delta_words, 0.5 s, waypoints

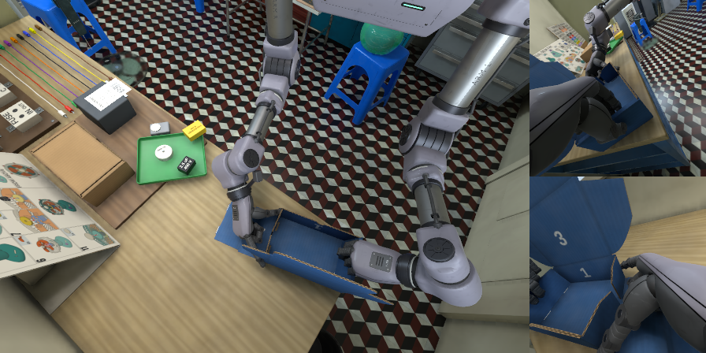R 59 681 158, 77 56 -30, -40 6 -91, 95, tips 9 -30 114, 27 119 118, 5 40 64, -11 38 58, -27 35 56. L 261 653 105, -8 100 4, 91 9 -41, 12, tips 15 -33 124, 22 -61 125, 5 -60 124, -12 -41 60, -27 -38 54. Base. Camera 1506, 5 89 45, 100 -6 0

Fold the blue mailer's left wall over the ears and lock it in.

R right 1 down 3 away 1 tipright 1 close 2t501502502i500500500m500500500r500500500l500501500 L up 2 away 1 tipaway 2 tipleft 7 close 12t504472488i499513495m500512494r500499498l500499499 B500500500
